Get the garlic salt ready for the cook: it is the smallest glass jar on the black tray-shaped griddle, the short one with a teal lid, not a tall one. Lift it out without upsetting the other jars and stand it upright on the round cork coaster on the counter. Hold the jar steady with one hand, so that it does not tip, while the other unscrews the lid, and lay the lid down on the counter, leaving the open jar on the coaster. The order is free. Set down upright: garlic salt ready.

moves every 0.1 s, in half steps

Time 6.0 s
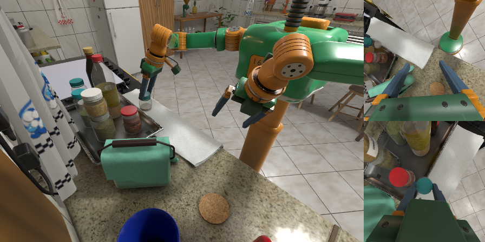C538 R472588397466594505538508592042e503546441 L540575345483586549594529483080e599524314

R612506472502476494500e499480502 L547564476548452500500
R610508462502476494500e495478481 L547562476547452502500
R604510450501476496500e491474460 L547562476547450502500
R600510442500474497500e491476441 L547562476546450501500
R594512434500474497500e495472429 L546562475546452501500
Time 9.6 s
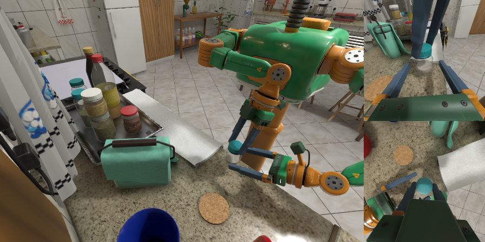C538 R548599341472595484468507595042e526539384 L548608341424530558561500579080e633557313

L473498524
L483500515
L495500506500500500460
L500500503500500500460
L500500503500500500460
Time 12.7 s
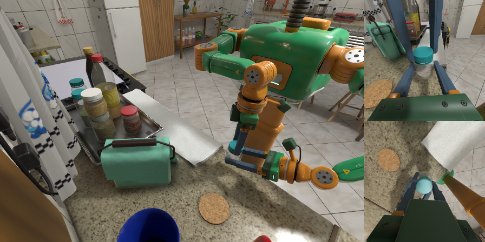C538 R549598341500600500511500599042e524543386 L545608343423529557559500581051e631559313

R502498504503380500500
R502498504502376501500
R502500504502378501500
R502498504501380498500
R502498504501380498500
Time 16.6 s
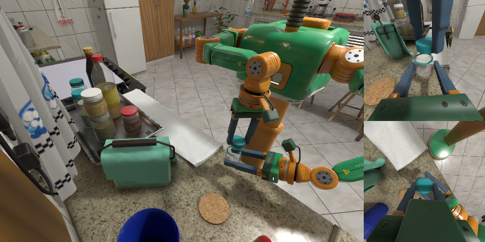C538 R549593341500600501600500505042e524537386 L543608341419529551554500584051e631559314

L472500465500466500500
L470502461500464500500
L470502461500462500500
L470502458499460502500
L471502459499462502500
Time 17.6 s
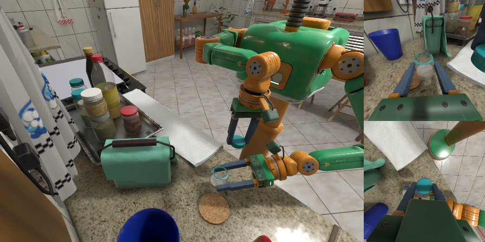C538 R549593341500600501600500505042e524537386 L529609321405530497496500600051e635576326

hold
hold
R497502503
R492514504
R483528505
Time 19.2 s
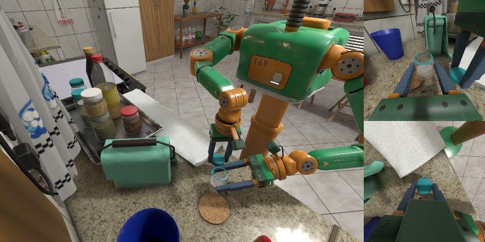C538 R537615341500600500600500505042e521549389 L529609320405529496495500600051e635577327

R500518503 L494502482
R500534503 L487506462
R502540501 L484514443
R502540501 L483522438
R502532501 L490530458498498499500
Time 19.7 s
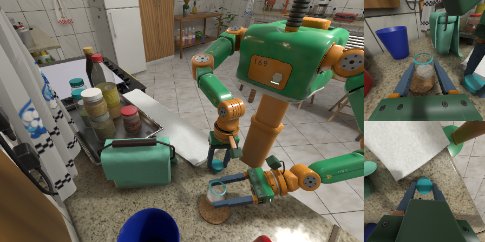C538 R537623341500600501600500505042e523553389 L525612309404529497496499600051e628573321

R500520503 L497536485
L502532501
L500524503
hold
hold
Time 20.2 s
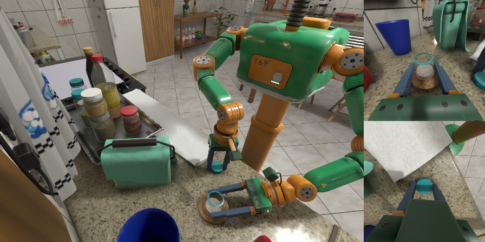C538 R537625341500600500600500505042e523554389 L525618307404529495495500600051e624575322

R500508503501500498500
hold
L500508503
R500508503500500500517 L500508503500500500530
R500504503 L500504503
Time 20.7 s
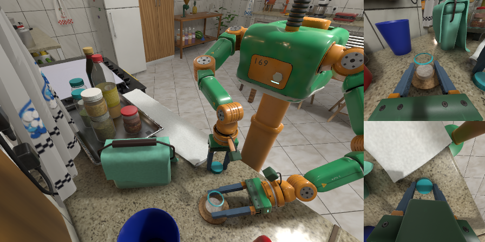C538 R537625341500600500600500505044e524555389 L525618307404529495495500600051e624575322

R499496502 L499498502
L500492503
R501492506 L503494505
R502480507 L521494506
R502464507 L538490507
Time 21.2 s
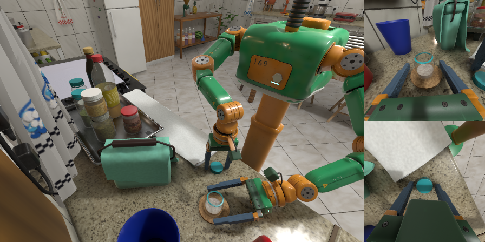C538 R537623341500600500600500505059e522553389 L526618307404529496495500600080e626575322

R504446511e486466502 L560482505
R503432518 L575472506
R508430535 L572452506
R511436547502500501500 L556436507500500500500
R508450545 L538440507
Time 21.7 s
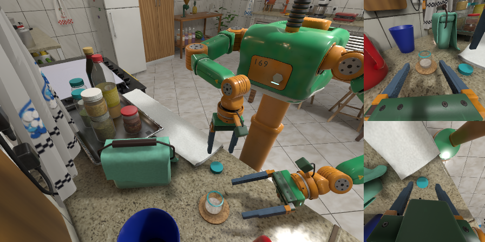C538 R538607346500600500600500505059e516544393 L543608307405530495495500600080e643566322

R506466533 L522456508
R503484518 L509476505
L503490503
R500500503
hold
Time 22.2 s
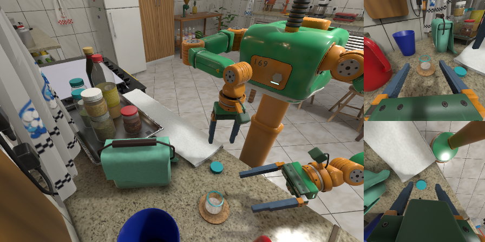C538 R539602350500600501600500505059e514542395 L546602308405530495495500600080e647561322

hold
hold
hold
hold
hold
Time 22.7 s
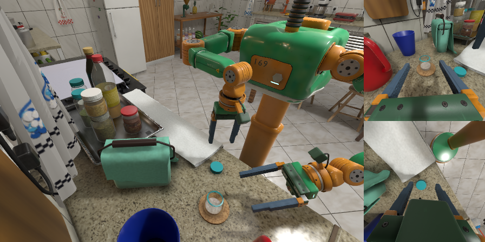C538 R539602351500600501600500505059e514542395 L546602308405529495495500600080e647561322

hold
hold
hold
hold
hold
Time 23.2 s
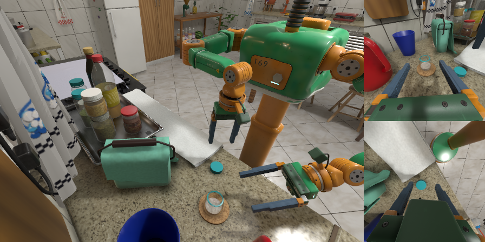C538 R539602350500600501600500505059e514542395 L546602308405529495495500600080e647561322

done
